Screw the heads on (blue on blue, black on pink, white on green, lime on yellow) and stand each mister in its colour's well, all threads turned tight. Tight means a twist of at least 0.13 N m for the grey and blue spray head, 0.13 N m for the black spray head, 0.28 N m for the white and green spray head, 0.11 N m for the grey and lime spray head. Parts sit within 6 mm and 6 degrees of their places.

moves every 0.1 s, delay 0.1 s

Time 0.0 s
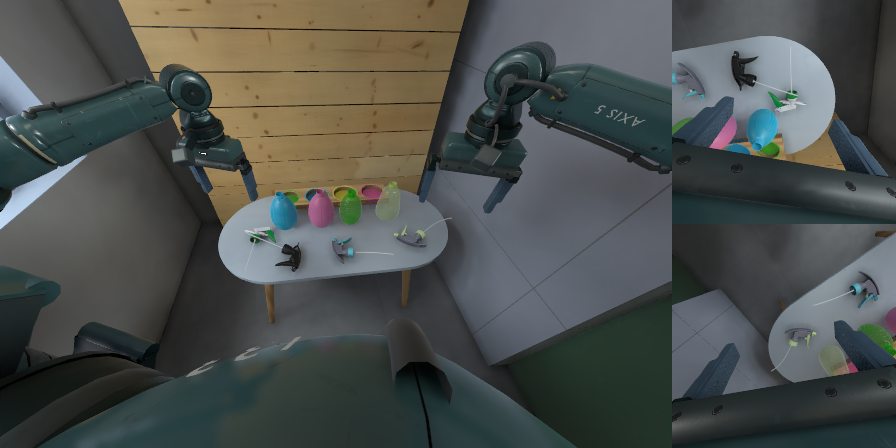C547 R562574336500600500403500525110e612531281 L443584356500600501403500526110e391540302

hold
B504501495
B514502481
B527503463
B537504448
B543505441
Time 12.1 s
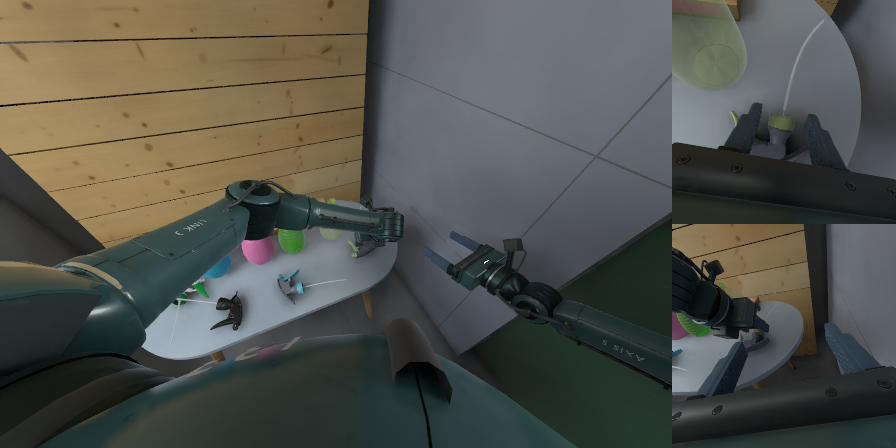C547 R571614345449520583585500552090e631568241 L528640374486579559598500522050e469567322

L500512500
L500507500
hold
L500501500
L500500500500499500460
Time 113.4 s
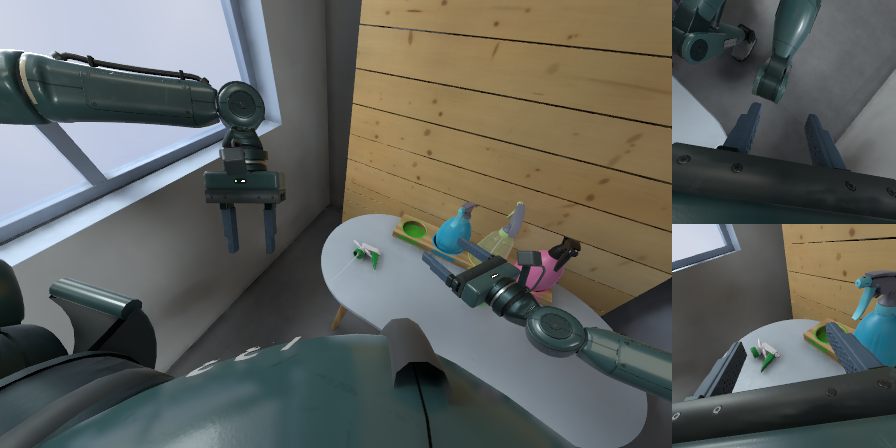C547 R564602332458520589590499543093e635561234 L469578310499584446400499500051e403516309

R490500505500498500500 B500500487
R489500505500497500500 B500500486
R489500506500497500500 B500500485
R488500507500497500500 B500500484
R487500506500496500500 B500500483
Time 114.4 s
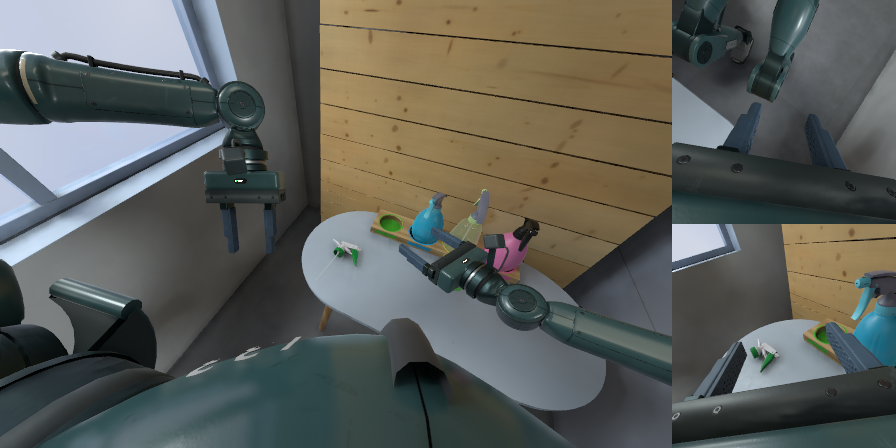C547 R550602339447520583584499554093e631565246 L469578310499584446400499500051e403516309

R483500507500496500500 B500500478
R482500506500496500500 B500500478
R482500506500495500500 B500500478
R481500506500495500500 B500500477
R481500506500495500500 B500500476
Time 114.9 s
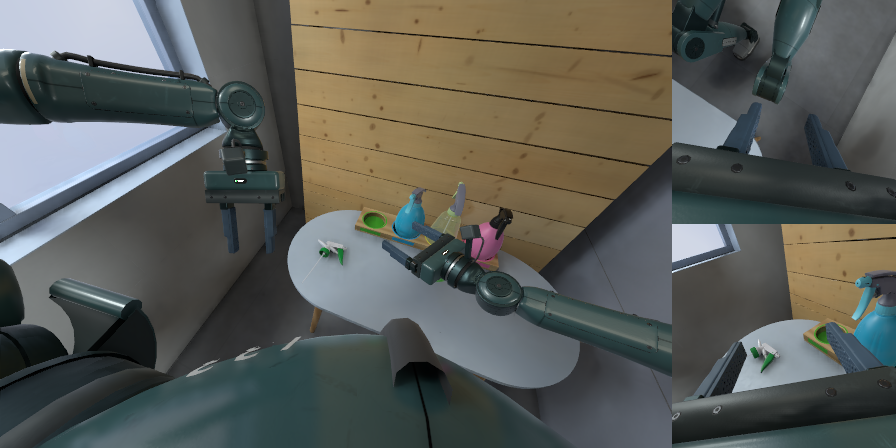C547 R540602342440520578579499561093e627567254 L469578310499584446400499500051e404516309

R480500505500495500500 B500500476
R480500505500496500500 B500500476
R480500505500495500500 B500500476
R480500505500495500500 B500500476
R480500504500495500500 B500500475
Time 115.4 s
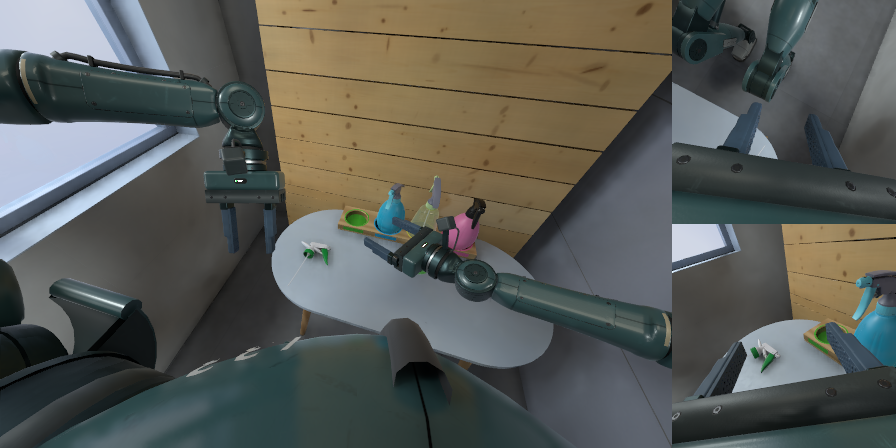C547 R529602345433520572573499568093e622569262 L469578310499584446400499500051e403516309

R480500503500495500500 B501500475
R480500503500495500500 B501500476
R479500503500496500500 B500500477
R479499503500496500500 B499500476
R481500502500495500500 B500500476
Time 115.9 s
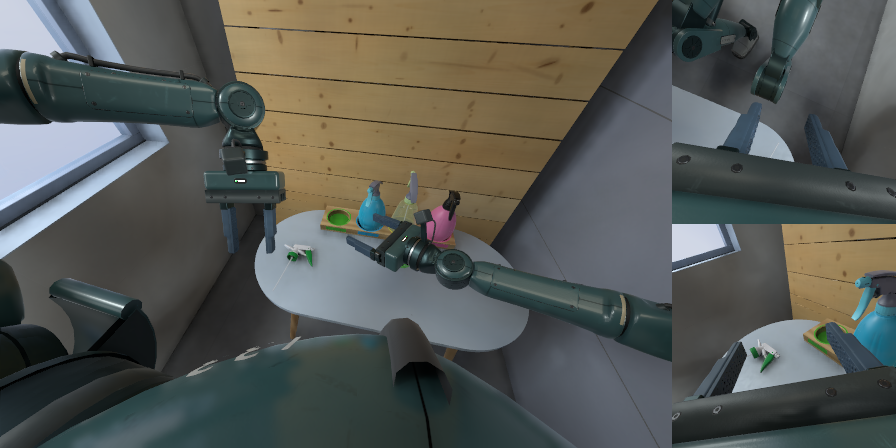C547 R517602347427520566567499574093e616570269 L469578310499584446400499500051e404516309

R482501502500495500500 B500500477
R480501501500495500500 B500500478
R481499501500496500500 B500500478
R483500501500496500500 B500500479
R482500500500496500500 B500500479
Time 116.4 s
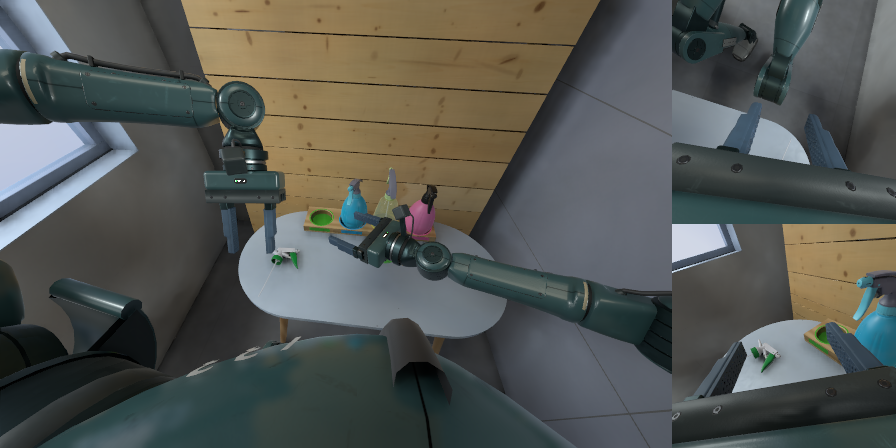C547 R507602348422520559560499580093e609572274 L469578310499584446400499500051e403516309

R482500500500496500500 B500500480
R484499500500496500500 B500500481
R485500500500496500500 B500500481
R485500500500497500500 B500500482
R486500499500497500500 B500500484
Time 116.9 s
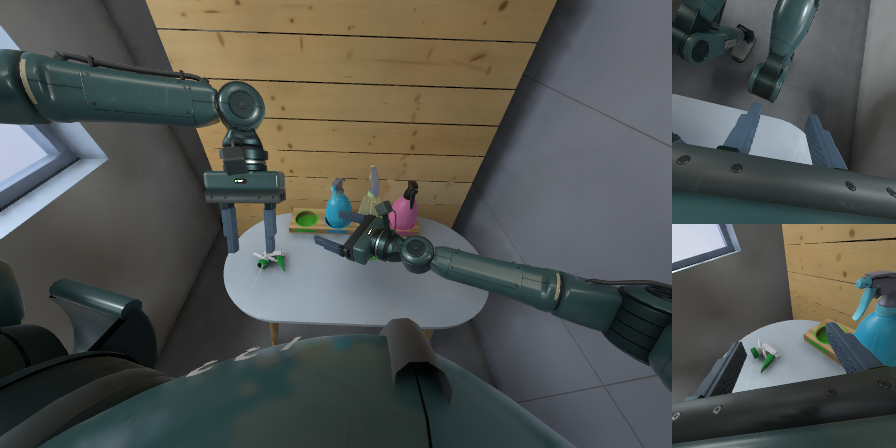C547 R498602348417520553554499584093e603574278 L469578310499584446400499500051e403516309

R487500499500497500500 B500500485
R488500499500497500500 B500500485
R489500499500497500500 B500500486
R490500499500498500500 B500500488
R490500499500498500500 B500500489
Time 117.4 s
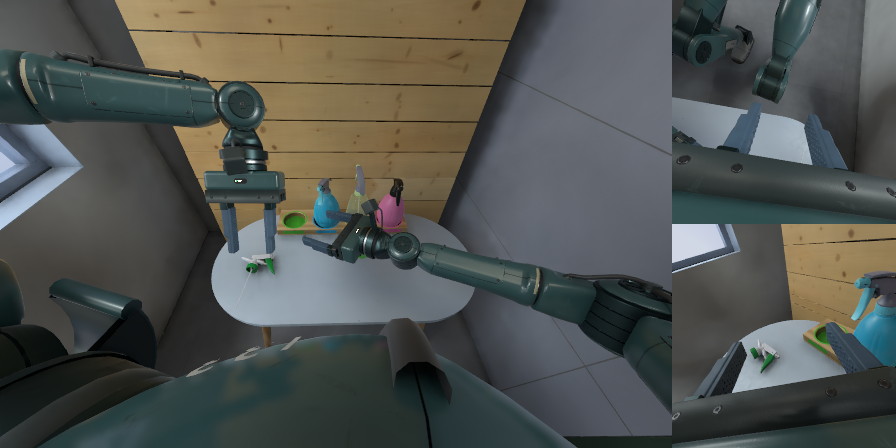C547 R491602347414520548549499587093e599575281 L469578310499584446400499500051e403516309

R491500499500498500500 B500500490
R493500499500498500500 B500500491
R494500499 B500500493
R495500499500499500500 B500500494
R496500500 B500500495
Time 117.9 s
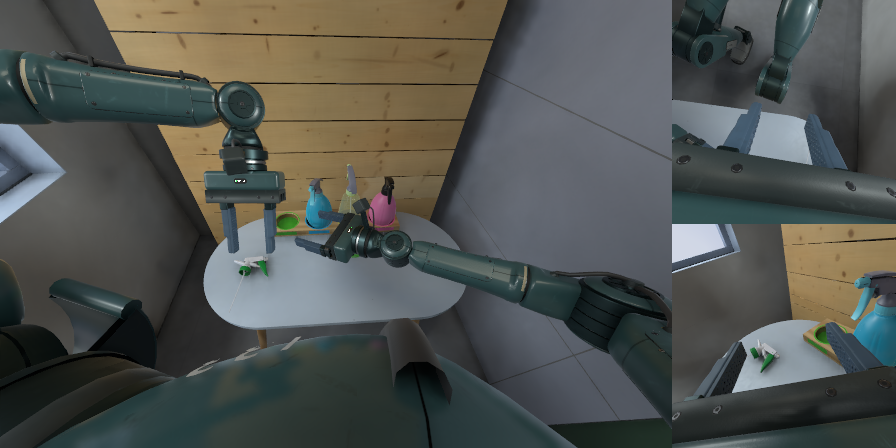C547 R487602347413520545546499589093e596575282 L469578310499584446400499500051e403516308

R497500500500499500500 B500500496
hold
R499500500 B500500499
hold
R500500500
hold
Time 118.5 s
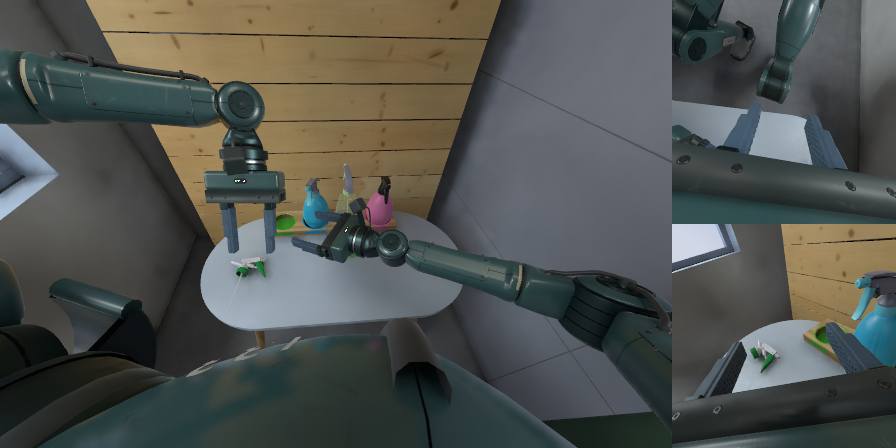C547 R485602346413520544545499589093e595576283 L469578310499584446400499500051e403516308

hold
L497506503
L492513507e496512501
L486523513e493519501
L481531518
L476540523
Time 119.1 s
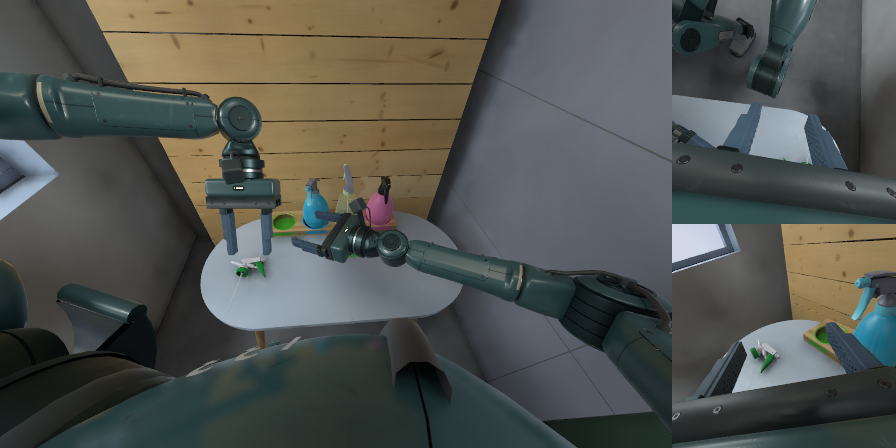C547 R485602346413520544545499589093e595576283 L463587315499584445400499500051e400522308

L472546527501500500500
L470548527e495526501
L470548527e499524503
L471549527
L472547527501500500500e505525507
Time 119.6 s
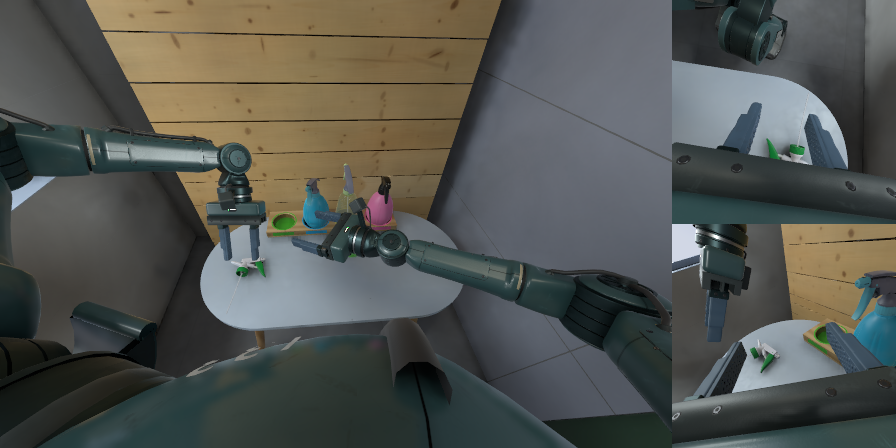C547 R485602346413520544545499589093e595575283 L447612330499584445400500500051e400534311

L475543523
L481537518
L488527513
L494517507
L497508503501500500500
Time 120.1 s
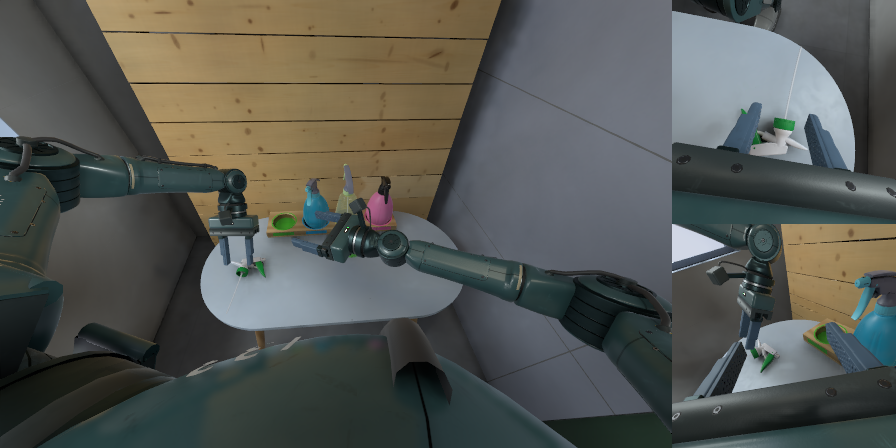C547 R485602346413520544545499589093e595576283 L438631338500584446400500500051e404545314

hold
L500500500
hold
L500501500
L499506500
L497512500500499500500
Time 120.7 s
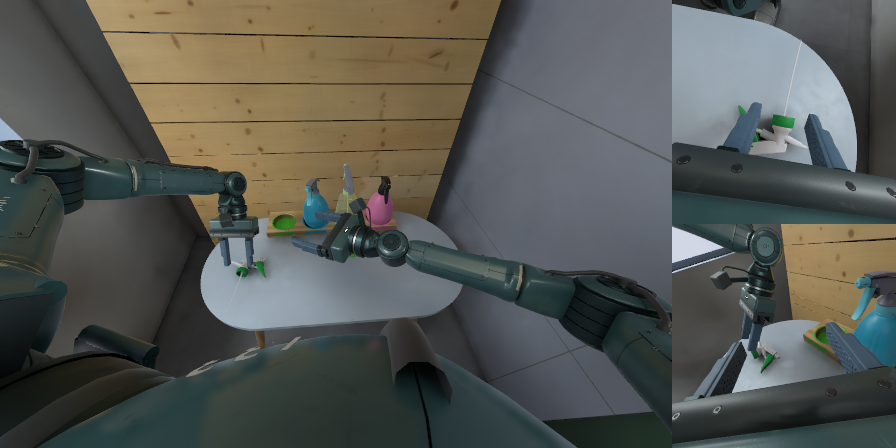C547 R485602346413520544545499589093e595576283 L438632339500584446400500500051e404546314

L497517500
L498521499
L499521500
L499519500
L500513500
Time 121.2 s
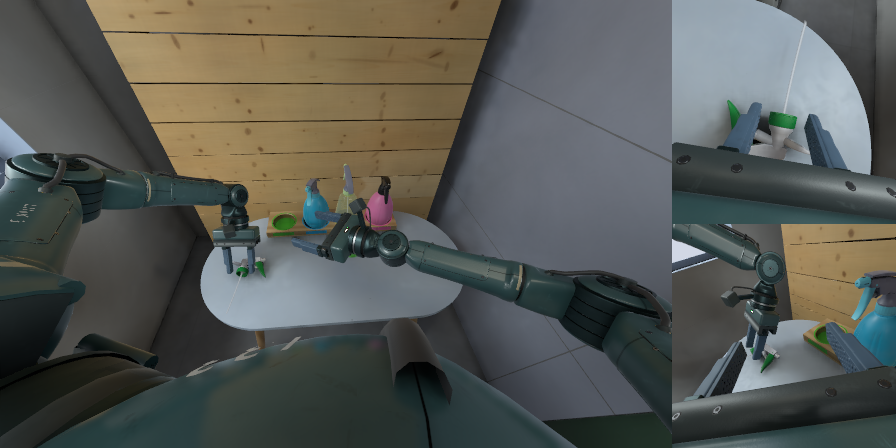C547 R485602346413520544545499589093e595576283 L437643338500584446400500499051e407551315

L500507500
L500503500
hold
L500500500500500500460
L500500500500500500460
L500500500500500500460
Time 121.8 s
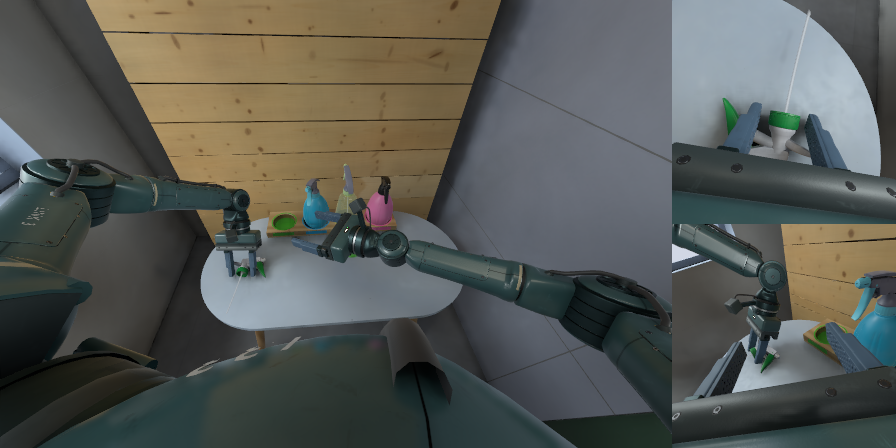C547 R485602346413520544545499589093e595576283 L437645338500584446400500499045e408553315

L500500500500500500460
hold
hold
hold
hold
R507502499500504500500 L500496500
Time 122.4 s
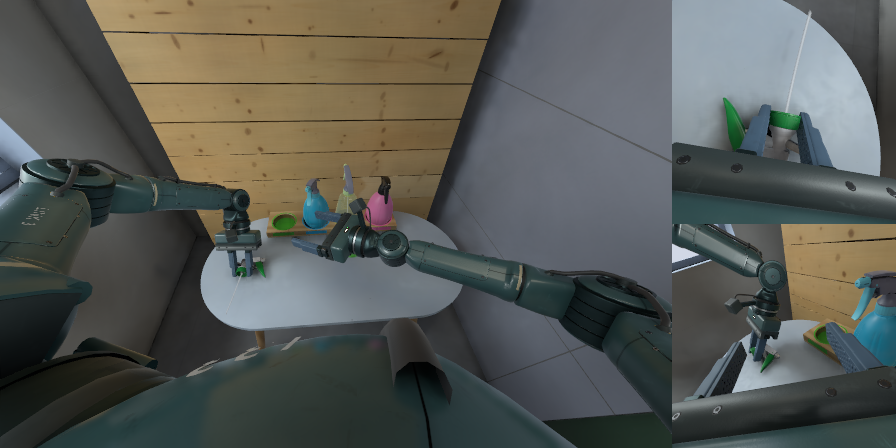C547 R485602346413520544545499589093e595576283 L437645338500584446400500499031e408553315

R515505498500508500500 L500491500501500500500e497491500
R527509497500514500500 L501481501502501499500
R539514495499520499500 L502470501504502498500
R551517493499526499500 L504457503507504497500
R556519492500529500500 L505449504509506496500
